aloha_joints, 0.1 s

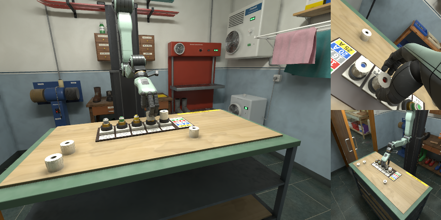R joints -2 -6 109 1 -66 -2, 534 41 92, 0 0 -100, 100 7 0, 47, tips 20 23 149, 31 89 150, 8 89 150, -13 48 79. Torso joints 835. Base. Camera 1236 -121 300, -91 31 -27, 32 95 -2
[-0.039, -0.109, 1.911, 0.019, -1.160, -0.029, 0.41, 0.020, 0.023, 0.149, 0.031, 0.089, 0.150, 0.008, 0.089, 0.150, -0.013, 0.048, 0.079, 0.835, 0.000, 0.000, 0.000]

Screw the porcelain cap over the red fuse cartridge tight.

[0.043, -0.084, 1.887, 0.216, -1.198, -0.356, 0.41, 0.019, 0.023, 0.149, 0.031, 0.090, 0.150, 0.008, 0.088, 0.150, -0.013, 0.049, 0.079, 0.835, 0.000, 0.000, 0.000]
